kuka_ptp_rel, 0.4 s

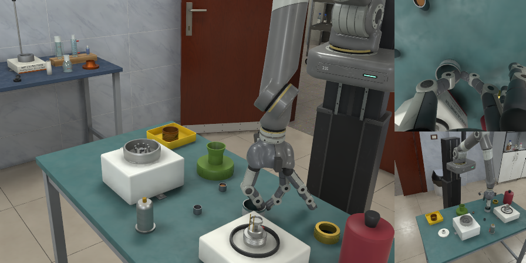R joints 9 48 7 117 -25 17 -123, 512 -21 44, 1 0 -100, -70 71 -1, 0, tips 0 -11 175, 30 111 168, 0 9 178, -30 112 167. Torso joints 876. Camera 1353 362 627, -75 -53 -40, -59 81 2

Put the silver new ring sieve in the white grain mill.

PTP_REL {A1 1.23, A2 -2.97, A3 1.20, A4 1.11, A5 -0.28, A6 2.33, A7 -0.95}
GRIP(0.3)
SET_index({index_x 0.0, index_y -9.2, index_z 5.5})
SET_ring({ring_x 0.0, ring_y -9.2, ring_z 5.0})
